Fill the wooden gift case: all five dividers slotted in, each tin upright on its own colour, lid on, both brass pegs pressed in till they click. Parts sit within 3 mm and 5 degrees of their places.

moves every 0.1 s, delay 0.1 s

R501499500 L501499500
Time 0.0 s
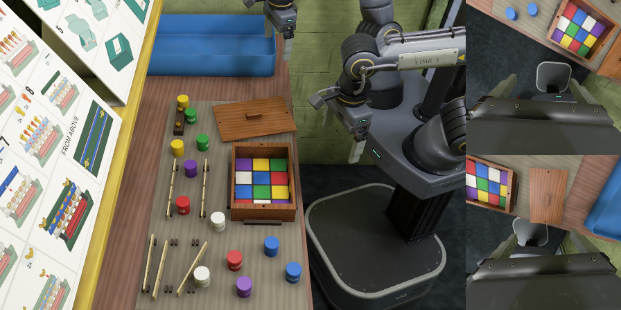C548 R529685525500600500466500594110e588614575 L558686433500600500465500594110e635614429

B502503497
B507511488
B515523475
B523534463
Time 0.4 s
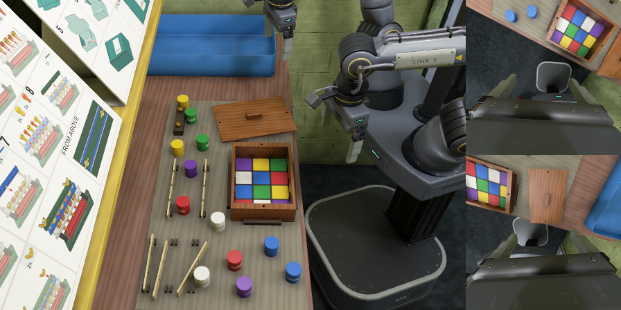C548 R528685524500600500469500595110e589614571 L555685431500600500469500595110e631614424

B529543454
R500500498 L500501498 B533549447
B536552442
B537553441
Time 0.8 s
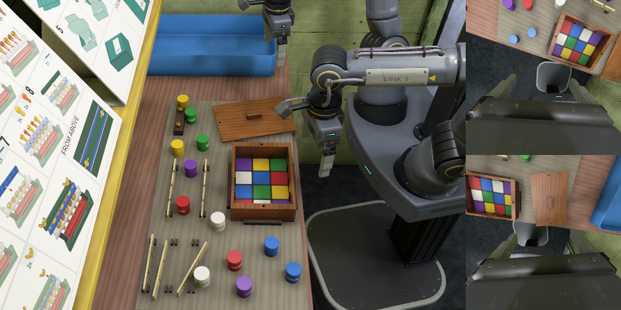C548 R525685517500600500483500599110e592614555 L537686421500600500483500599110e612614403

B536551444
B532547449
B527540456
B521531465
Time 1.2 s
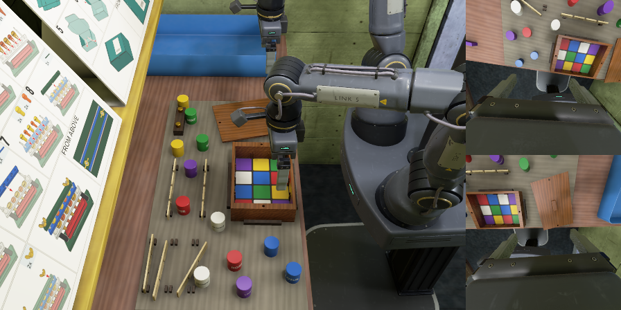C548 R520685510500600500499500600110e593614539 L517686413500600500499500600110e590614386

B514521476
B507510489
hold
hold
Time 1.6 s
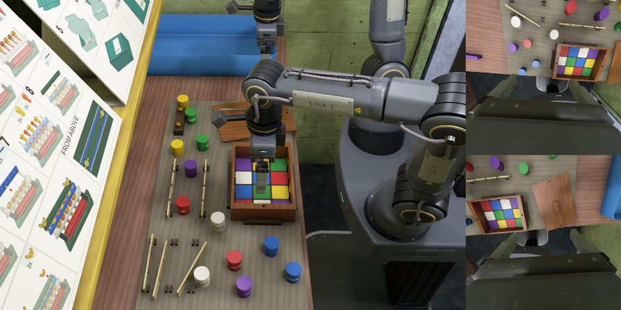C548 R519685509500600500502500600110e593614534 L513686413500600500502500600110e583614381

hold
hold
R497503496500497500460
R491509492500493500460
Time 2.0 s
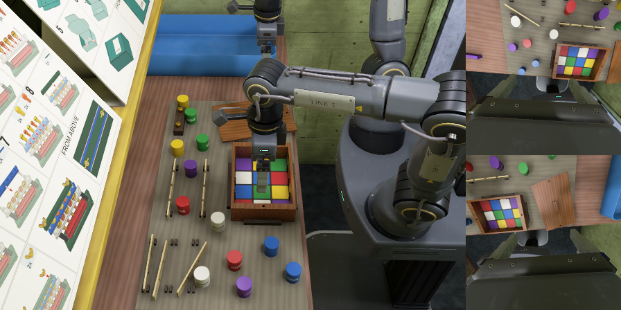C548 R519685509500600500501500600110e592615534 L513686413500600500502500600110e583614381

R479520483500485500460
R468531474500476500500
R461538468500471500500
R458542465500469501460
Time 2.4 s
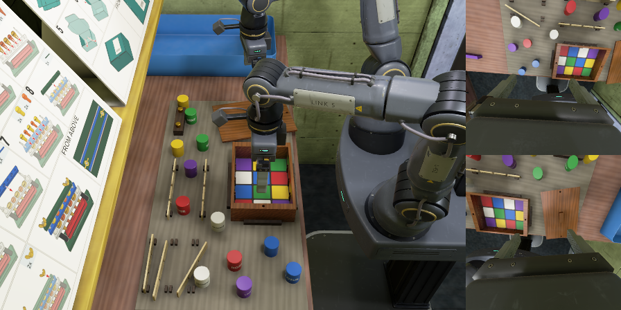C548 R506697500501600500471500596083e574618532 L513686413500600500502500600110e583614381

R458541465500469501460 L502499500
R456542464499468501460
R455543464499468501460
R456542464500468501460
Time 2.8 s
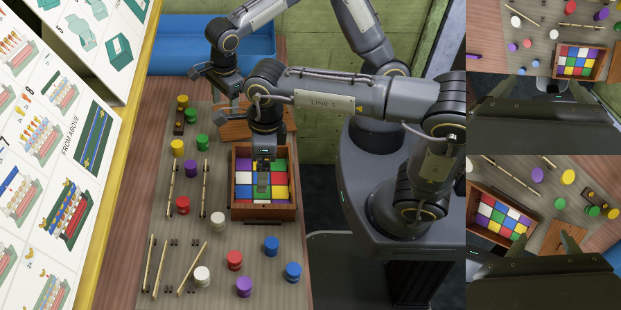C548 R488715485501600500432501573055e550630525 L513686413500600500502500600110e584614381

R457541464500468501460
R456541464500468501500
R456535465499468501500
R458527466499469501500
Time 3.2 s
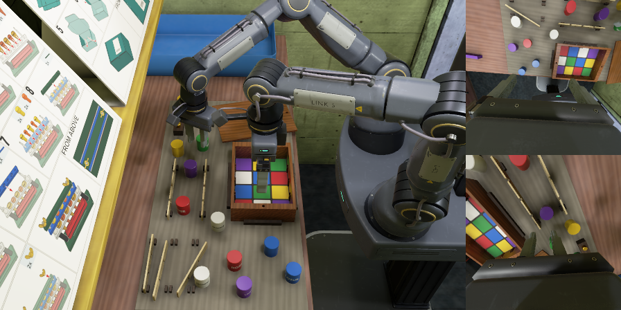C548 R469732471501600500406501535018e531649512 L513686413500600500502500600110e584614381

R463520471500473501500
R470515476500478501500
R482514486500486501500
R493513495
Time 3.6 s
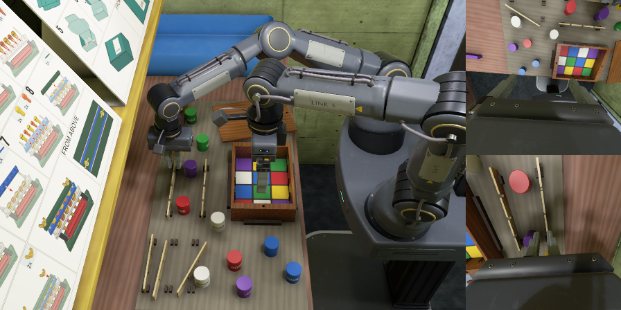C548 R456740461501600500400501504015e523666499 L513686413500600500502500600110e584614381

R498508500
R500503500
hold
hold
hold
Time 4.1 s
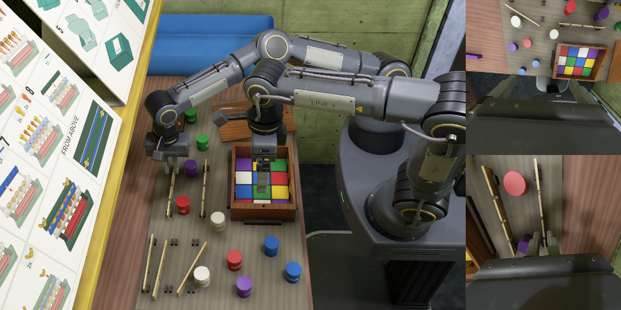C548 R456742460500600500400500503015e522668499 L513686413500600500502500600110e584614381

hold
hold
R502498502
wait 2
R502499500500499500500
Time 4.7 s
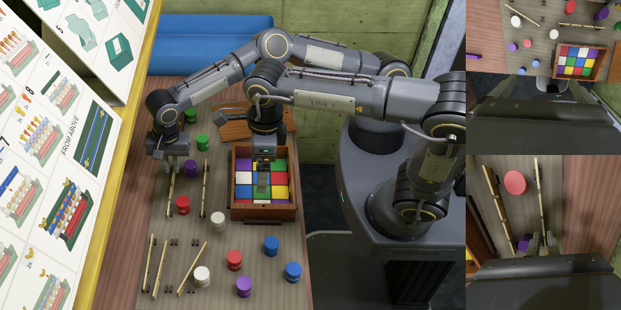C548 R456742461500600500400500503015e522667499 L513686413500600500502500600110e584614381

hold
R501500500
R500502500
R500505499499499500500
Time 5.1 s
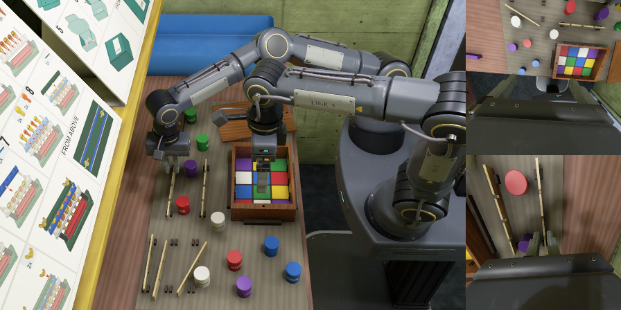C548 R456742461500600500400500503015e522667499 L513686413500600500502500600110e584614381

R501513498
R501520499
R501520500
R501515501
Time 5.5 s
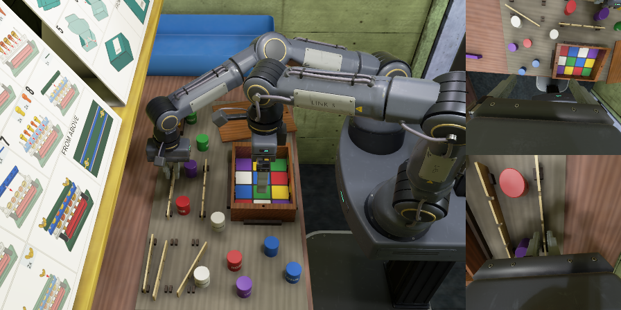C548 R456750460501600500400501502015e521671499 L513686413500600500502500600110e584614381

R501507501
hold
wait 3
R501499501500500501485
hold
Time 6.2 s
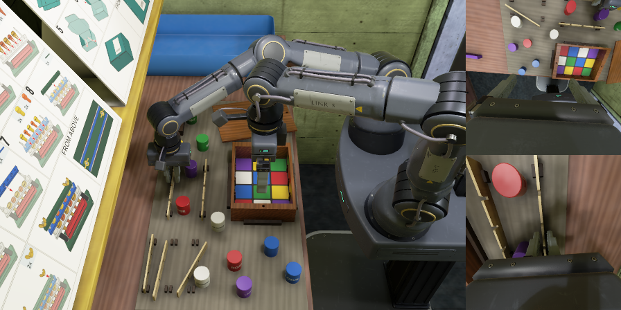C548 R456751460500600500400500502015e521672499 L513686413500600500502500600110e584614381

hold
hold
hold
hold
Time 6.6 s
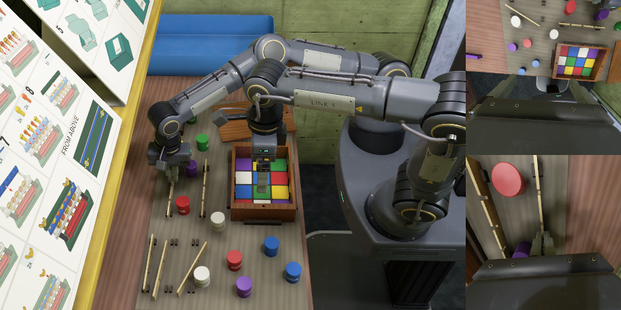C548 R456751460500600500400500502003e521671499 L513686413500600500502500600110e584614381

R501497500
R501492500
R502480500
R504466501
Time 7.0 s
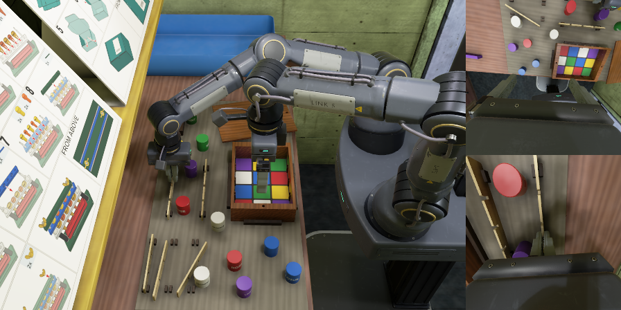C548 R456747460500600500400500502003e522669499 L513686413500600500502500600110e584614381

R513460502
R527464503e511466519
R542477504
R554489506
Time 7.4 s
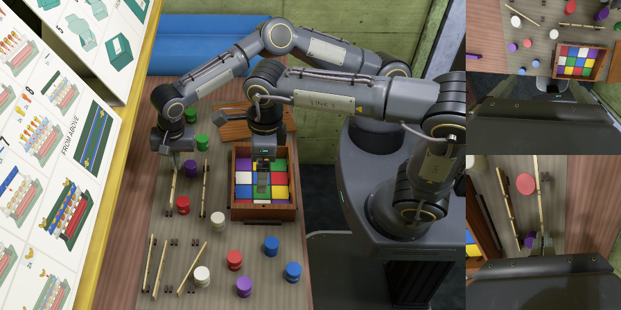C548 R463735460499600500400499502003e527655506 L513686413500600500502500600110e584614381

R561496507500500499500
R563499507
R564500507
R564500506
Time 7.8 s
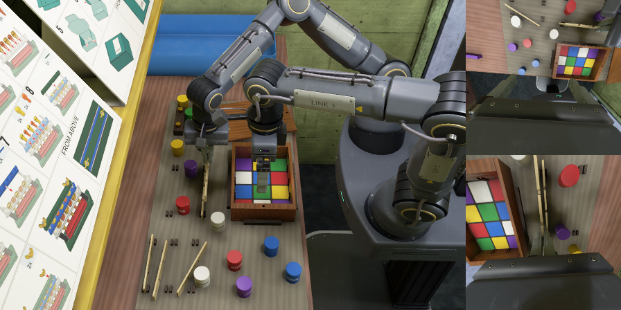C548 R488733463499600500400499502003e538640516 L513686413500600500502500600110e584614381

R557500506
R548500505
R533502503
R517505501
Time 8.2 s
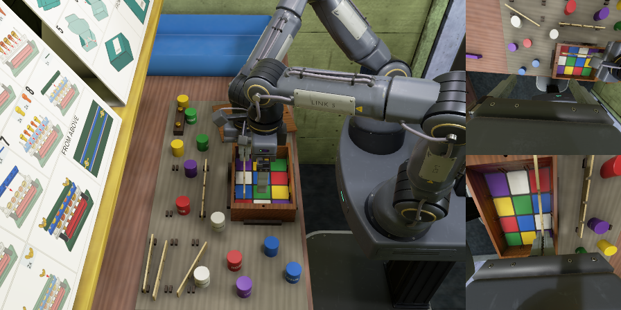C548 R510733465499600500400499502003e547631519 L513686413500600500502500600110e583614381

R506505500
R502503500
hold
hold
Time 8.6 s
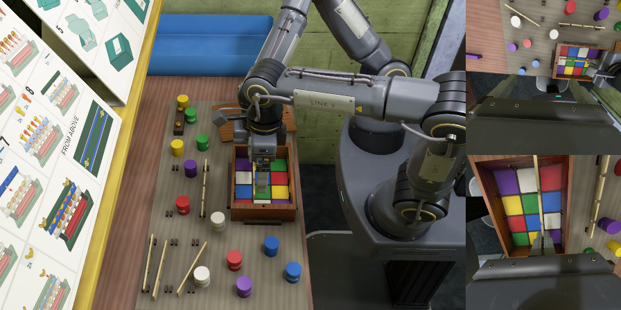C548 R512735465500600500400500502003e547631519 L513686413500600500502500600110e583614381

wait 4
R500500500
hold
hold
hold
R501500500
R500502499
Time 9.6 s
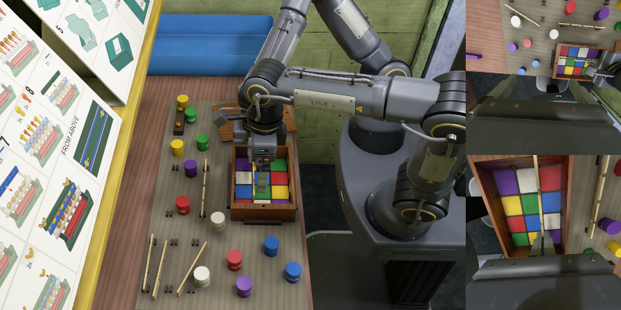C548 R512735465500600500400500502003e546632519 L513686413500600500502500600110e584614381

R500509499
R500515499e490509498
R501515500
R501511500
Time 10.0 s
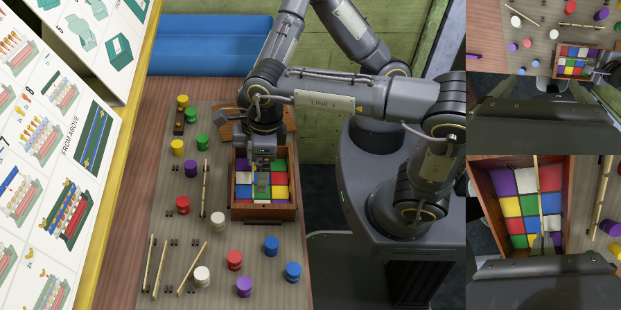C548 R512740464500600500400500502003e543634518 L513686413500600500502500600110e584614381

R501505501
hold
hold
hold
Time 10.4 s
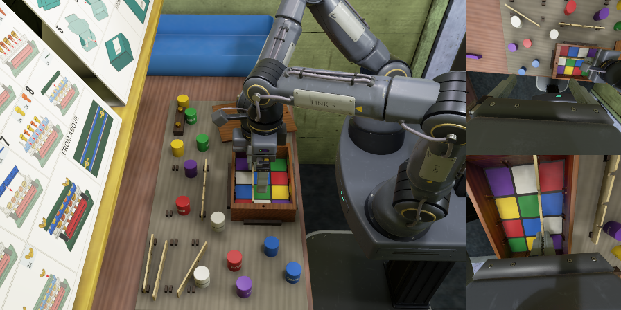C548 R512742464500600500400500502003e543635518 L513686413500600500502500600110e584614381

hold
R501501500
R502502500
R502504500
R501504500
R501503501
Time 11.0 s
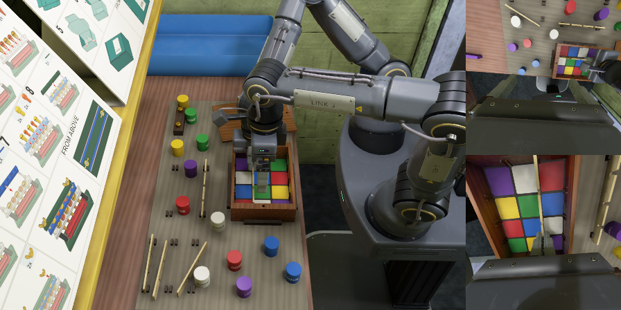C548 R512743464500600500400500502003e542635517 L513686413500600500502500600110e584614381

hold
hold
hold
R501506500
R501511500
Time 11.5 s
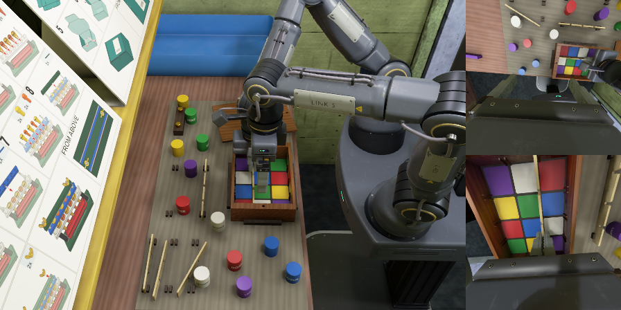C548 R512744464500600500400500502003e542636517 L513686413500600500502500600110e584614381

R501513500
R501511500
R501506500
hold
